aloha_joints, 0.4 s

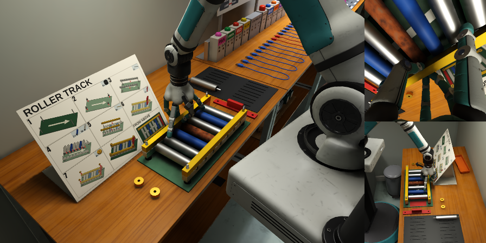R joints -1 37 111 0 32 -11, 551 11 61, 0 0 -100, 98 21 0, 15, tips 0 -16 145, 99 -32 140, 7 14 146, -8 14 146, -98 -32 141. Torso joints 780. Base. Camera -41 501 662, 60 -50 -63, -65 -76 -1
[-0.021, 0.643, 1.941, 0.002, 0.557, -0.189, 0.10, 0.000, -0.016, 0.145, 0.099, -0.032, 0.140, 0.007, 0.014, 0.146, -0.008, 0.014, 0.146, -0.098, -0.032, 0.141, 0.780, 0.000, 0.000, 0.000]

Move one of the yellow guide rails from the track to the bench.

[-0.020, 0.628, 1.944, 0.001, 0.569, -0.189, 0.09, 0.000, 0.017, 0.119, 0.093, -0.030, 0.143, -0.007, -0.014, 0.123, 0.006, -0.013, 0.123, -0.090, -0.029, 0.145, 0.780, 0.000, 0.000, 0.000]
